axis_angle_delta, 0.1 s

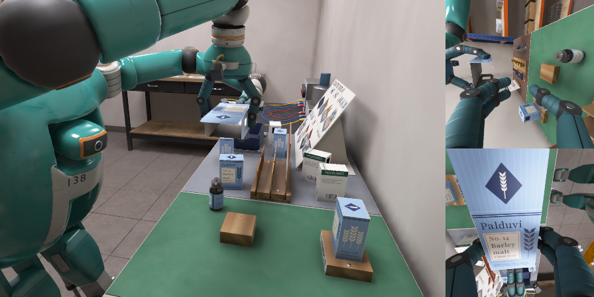R 485 8 264, -5 20 -98, -100 -1 5, 64, tips 0 -55 147, 12 27 150, -12 26 150. L 502 134 203, -2 -94 -34, 2 34 -94, 29, tips 0 24 145, 12 -22 147, -12 -22 147. Base. Camera 599 -563 411, -19 92 -35, 98 21 1

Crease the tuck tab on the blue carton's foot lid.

right position: 0.0 0.0 0.0; gripper: 4.9; thumb: 0.0 0.8 0.1; index: 0.0 -0.6 -0.1; middle: 0.0 -0.8 -0.2
left position: 0.0 -0.8 -0.1; rotation: 0.98 -0.17 -0.11 1.2; gripper: 3.0; thumb: 0.0 0.0 0.0; index: 0.0 0.0 0.0; middle: 0.0 0.0 0.0
base: 0.0 0.0 0.0
